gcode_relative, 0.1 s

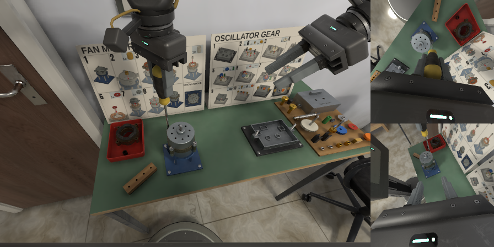R 427 -200 316, 0 71 -71, 100 0 0, 46. L 424 51 286, 0 0 -100, 70 71 0, 29. Base. Head 0 50. Camera 127 0 510, 64 0 -77, 0 -100 0

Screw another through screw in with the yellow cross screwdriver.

T2 G91 G1 X-0.3 Y-0.1 Z-0.4 A0.0 B0.0 C0.0 S0.0
